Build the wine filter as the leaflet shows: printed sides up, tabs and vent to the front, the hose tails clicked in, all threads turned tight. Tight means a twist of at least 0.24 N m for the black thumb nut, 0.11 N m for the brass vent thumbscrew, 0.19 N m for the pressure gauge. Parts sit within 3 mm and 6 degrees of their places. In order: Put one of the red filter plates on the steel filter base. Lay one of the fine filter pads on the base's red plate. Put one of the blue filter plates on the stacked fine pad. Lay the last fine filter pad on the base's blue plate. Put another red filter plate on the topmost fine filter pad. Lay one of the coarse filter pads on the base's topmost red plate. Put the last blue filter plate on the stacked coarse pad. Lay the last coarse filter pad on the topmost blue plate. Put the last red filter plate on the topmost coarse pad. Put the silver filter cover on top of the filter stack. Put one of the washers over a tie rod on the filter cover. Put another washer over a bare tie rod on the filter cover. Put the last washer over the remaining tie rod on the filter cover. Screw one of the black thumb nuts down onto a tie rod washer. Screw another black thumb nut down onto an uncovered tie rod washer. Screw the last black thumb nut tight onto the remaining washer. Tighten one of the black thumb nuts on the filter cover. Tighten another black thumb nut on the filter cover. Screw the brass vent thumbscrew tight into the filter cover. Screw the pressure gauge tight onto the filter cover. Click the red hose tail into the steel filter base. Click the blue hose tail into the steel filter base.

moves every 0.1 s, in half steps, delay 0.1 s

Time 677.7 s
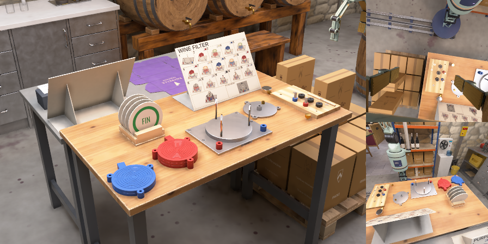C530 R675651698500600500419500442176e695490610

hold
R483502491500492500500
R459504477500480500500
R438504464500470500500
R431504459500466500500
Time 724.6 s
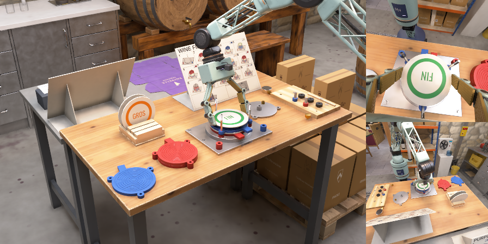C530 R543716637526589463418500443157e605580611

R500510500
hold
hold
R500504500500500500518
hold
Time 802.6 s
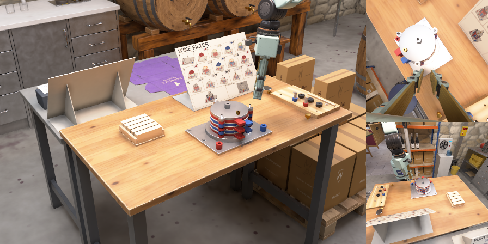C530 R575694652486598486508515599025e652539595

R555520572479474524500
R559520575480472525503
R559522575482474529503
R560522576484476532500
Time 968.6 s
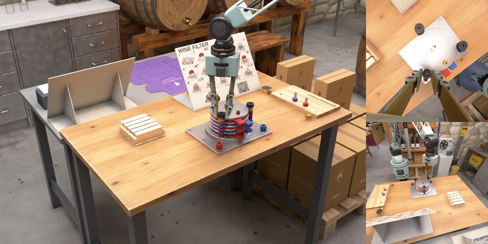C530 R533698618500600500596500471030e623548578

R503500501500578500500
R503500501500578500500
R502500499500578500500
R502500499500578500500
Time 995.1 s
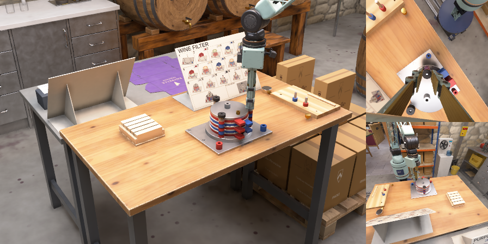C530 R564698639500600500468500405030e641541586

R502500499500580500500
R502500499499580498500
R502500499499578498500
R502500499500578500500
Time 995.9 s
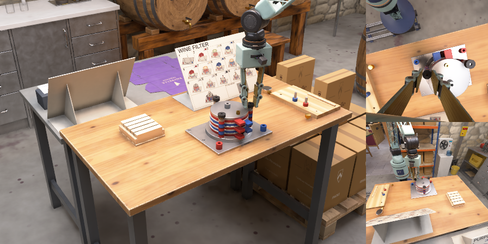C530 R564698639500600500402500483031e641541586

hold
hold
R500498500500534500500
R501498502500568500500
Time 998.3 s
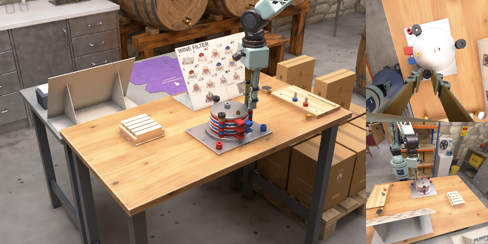C530 R564698639500600500481500598031e641541586

hold
hold
R500500500500500500510
hold
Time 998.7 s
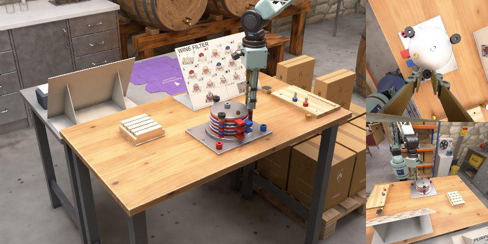C530 R564698639500600500492500600030e641541586

hold
hold
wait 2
R500472500
R502450499
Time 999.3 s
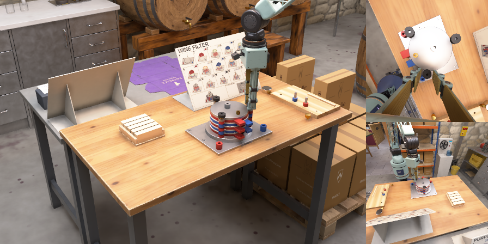C530 R564698639500600500492500600040e641541586

R511454503
R524480509500496500500
R550504520499490498500
R573520527499486498500
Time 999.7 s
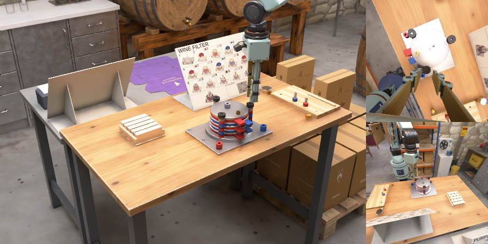C530 R567690640500600501490499600040e647537584

R586532534500482500500
R591536533500482500500
R590538532500482500500
R589540534501482497500
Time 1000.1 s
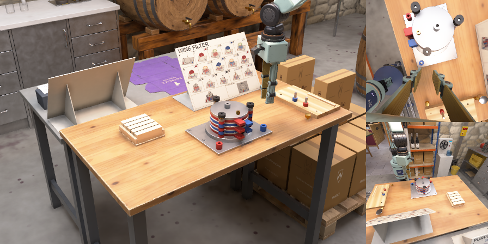C530 R585696647499600500478500597040e654535588

R591538533502482496500
R591538533502482496500
R591538533501482497500
R588540533501482497497
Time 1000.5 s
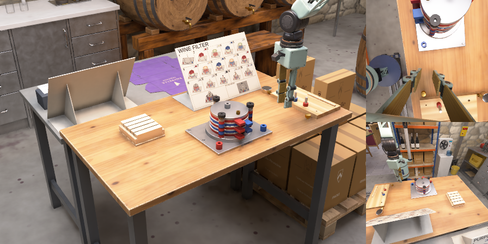C530 R605705654499600499464500593040e661535594

R590540532502482496500
R588538533502482496500
R573532527502486496500
R553526520502490496500
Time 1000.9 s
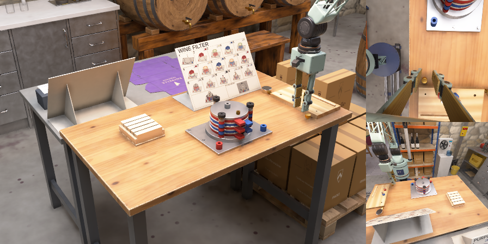C530 R625713661498600499451500587037e668536602

R529512511502494496500
hold
hold
hold
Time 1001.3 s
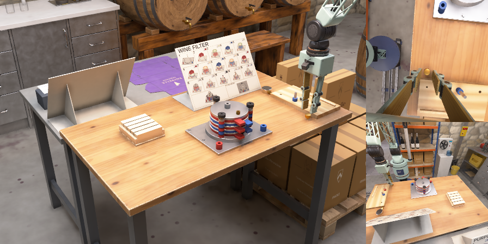C530 R633717664499600499447500584037e670537605

hold
hold
hold
R500520500500500500496
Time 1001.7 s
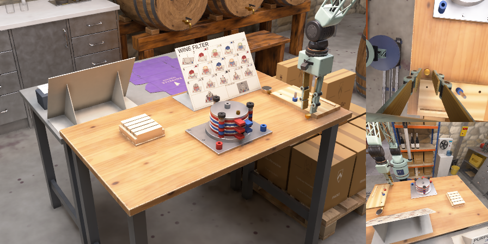C530 R632717664500600500447500585037e670537605

R500538500
R501538502
R502524499
R500512500
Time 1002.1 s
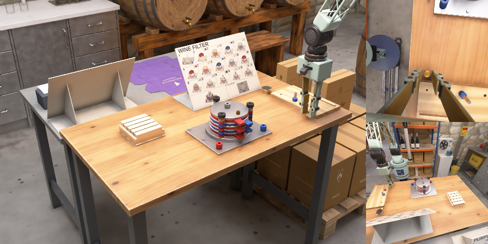C530 R632723664500600499447501585033e667540609

hold
hold
R500500500500500500481
hold
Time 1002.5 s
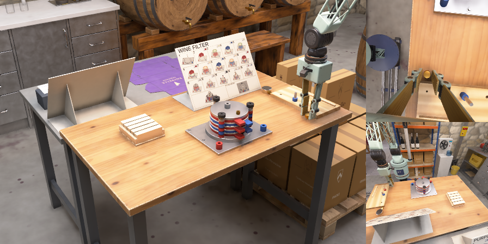C530 R632724664500600500447500585033e666541610

hold
hold
hold
hold
R494478497500494500500
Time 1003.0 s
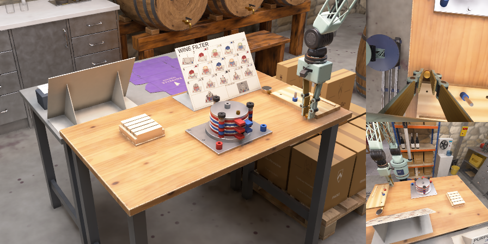C530 R632725664500600500447500585023e666541610

R484458493500484500500
R477458488502462499500
R470472487500438500500
R462478482497428499500
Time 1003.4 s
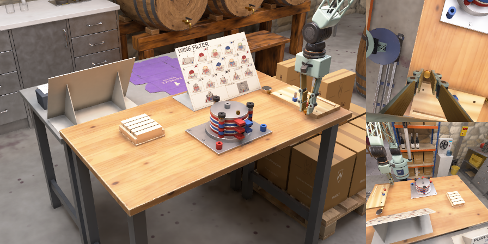C530 R628717662500600501430499571023e668538605

R461478481497428499500
R459480480498428501500
R459480480499428503500
R459480480499428503500
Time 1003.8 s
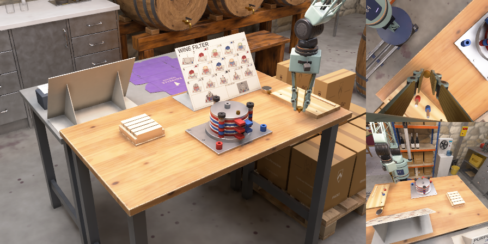C530 R620712658501600500402501522023e665536600

R460480482498428501500
R460480482498426501500
R459480480498428501500
R459480480498428501500
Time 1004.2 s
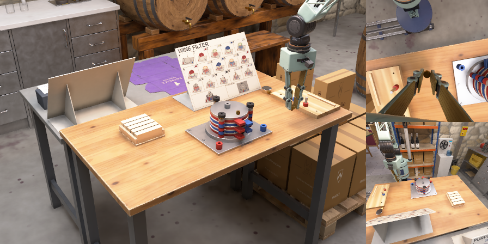C530 R610708654501600500406501465023e662535595

R458478483499428503500
R459478480498428501500
R460478479498426501500
R459480480498426501500
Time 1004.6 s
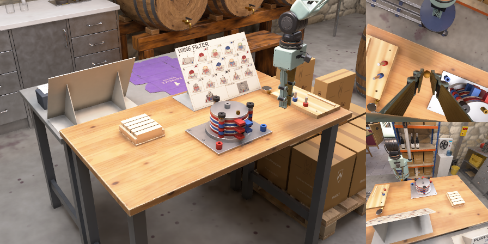C530 R601703649501600500440501420023e660535591

R460480482498428501500
R460480482499428503500
R460480482499428503500
R459480480498428501500
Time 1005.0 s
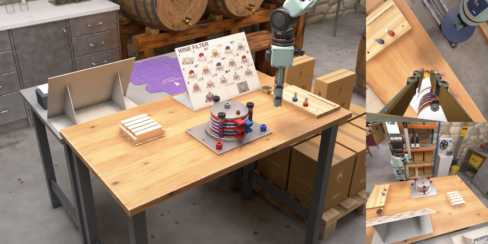C530 R592698645501600500493500400023e657534587

R459480480498428501500
R459480480498428501500
R460480482498428501500
R460480482498428501500
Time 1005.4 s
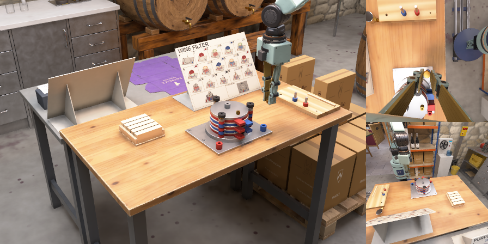C530 R583694641501600500547500412023e654534584

R460480482499428503500
R462480482499428503500
R462482482498428501500
R460484482498428501500
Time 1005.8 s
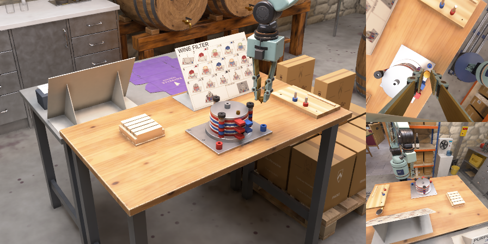C530 R574689637500600500587500451023e651535582

R456486479498428501500
R455494477501428502500
R458504478501428502500
R456510479499428503500
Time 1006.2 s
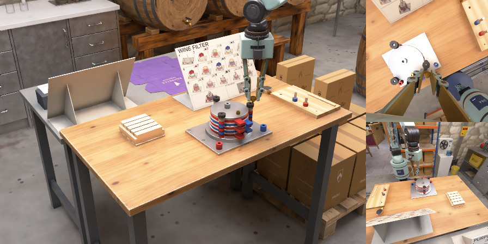C530 R564687632501600501600499506023e647536580

R457512481498428501500
R459512480498428501500
R462510482499430503500
R469510486499440503500
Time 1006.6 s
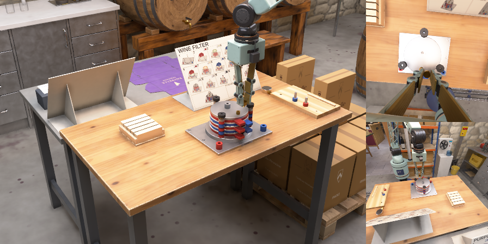C530 R555690628501600500581499558023e640539579

R475508489499454503500
R485504495499474503500
hold
hold
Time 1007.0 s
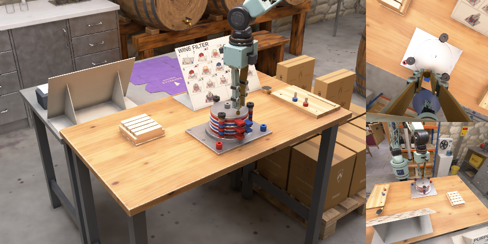C530 R550691626500600500561500579023e637541579

R500498500500500500500
hold
hold
hold
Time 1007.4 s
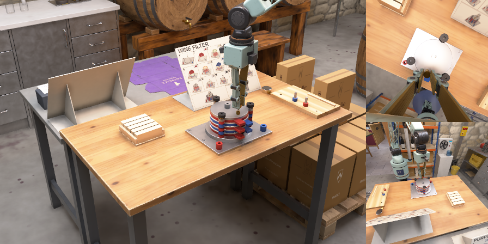C530 R550691626500600500561500579023e637541579

R500508500
R502514499
R500512500
R500506500
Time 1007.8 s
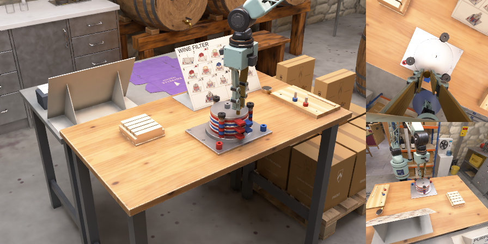C530 R551693626500600500561500579023e636541579

hold
R501504497
R501502497
hold
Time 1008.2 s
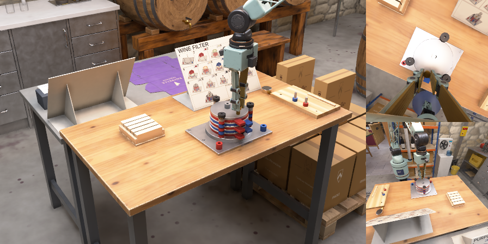C530 R550694626500600501561500579023e636542580

R501504497
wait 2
R501504497500534500500
R501504497500568500500
R501504497498578501500
R501504497497578499500
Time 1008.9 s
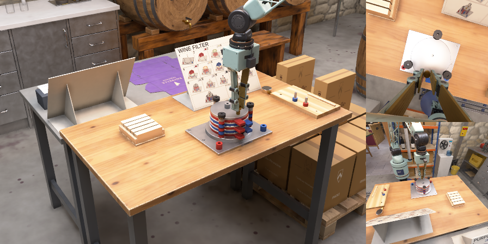C530 R550694626500600501579500561023e636542579

R501504497497580499500
R501504497500580500500
R501504497500580500500
R501504497498578501500
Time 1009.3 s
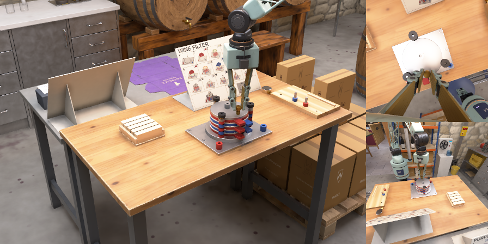C530 R551694626500600501600500497023e636542579

R501504497498578501500
R501504497500580500500
R501504497500580500500
R499502498498578501500
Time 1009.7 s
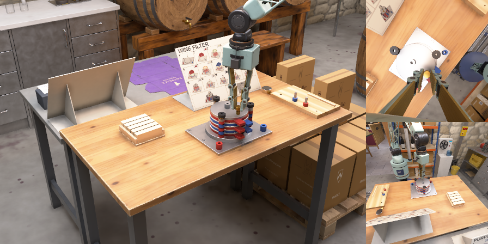C530 R551694626500600501580501440023e636542579

R499502498498578501500
R499502498498580501500
R499502498498580501500
R499502498498580501500
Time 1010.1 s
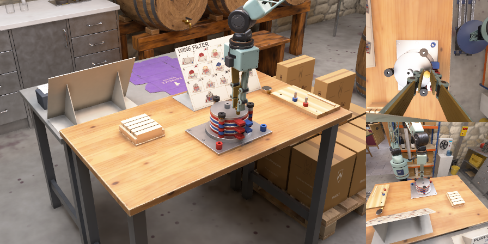C530 R551694626500600501539500408023e636542580

R499502498500580500500
R499502498500580500500
R499502498498578501500
R499502498498578501500
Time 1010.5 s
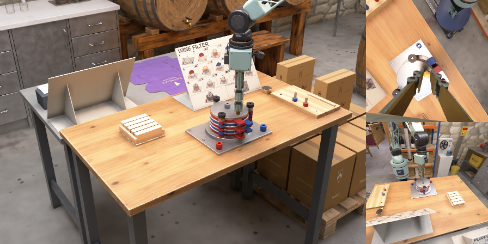C530 R551694626500600501478501402023e635542579

R499502498500580500500
R499502498498580501500
R499502498498578501500
R499502498500578500500
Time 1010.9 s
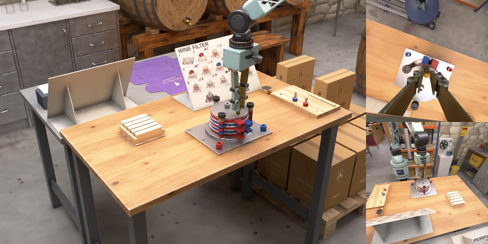C530 R551694626500600500426500433023e635542580

R500502500500578500500
R500502500498578501500
R500502500498578501500
R499502498500580500500
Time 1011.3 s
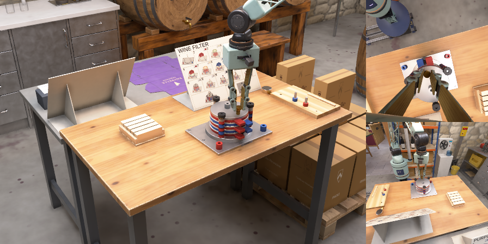C530 R551694626500600500400500494023e635542580

R499502498500580500500
R502502499500578500500
R502502499500578500500
R502502499500578500500
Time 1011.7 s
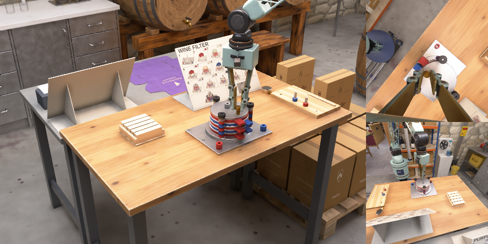C530 R550694626500600500412500547023e635542580

R502502499498578501500
R502502499500578500500
R502502499500578500500
R501502497500578500500
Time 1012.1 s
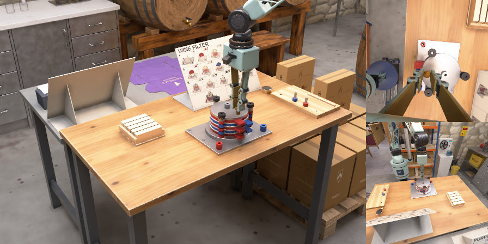C530 R550694626500600500454500589023e635542580

R502502499500580500500
R502502499500576500500
R502502499500562500500
R501502497500546500500
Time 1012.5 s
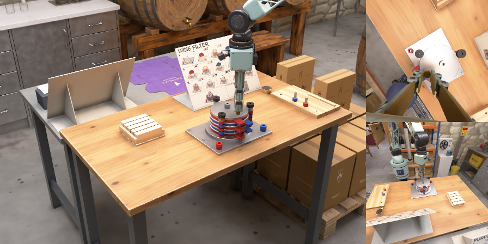C530 R550694626500600500518500598023e636542580

R501502497500524500500
hold
hold
R502502499500498500510
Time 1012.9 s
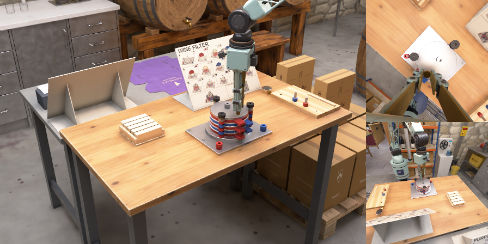C530 R550694626500600500534500594023e636542580

R502502499500498500508
hold
hold
R500500500499490498500
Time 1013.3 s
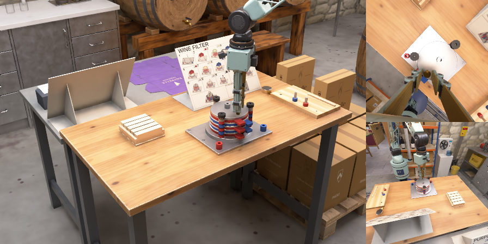C530 R551694626500600500533500594031e636542580

R500500500499460498500
R500500500500432500500
R500498500500422500500
R500500500500422500500
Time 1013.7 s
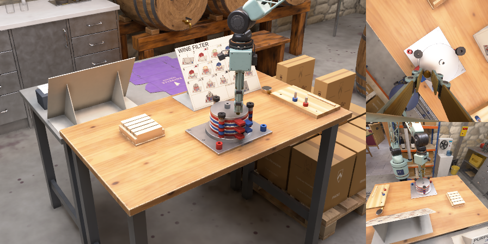C530 R551694626500600500505500600031e635542580

R500502500500422500500
R500500500500422500500
R498500501500422500500
R500500500500422500500
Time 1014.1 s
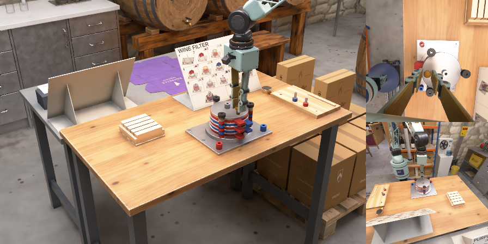C530 R551694626500600500446500584031e635542580

R500500500500422500500
R500500500500422500500
R500500500500422500500
R500500500500422500500
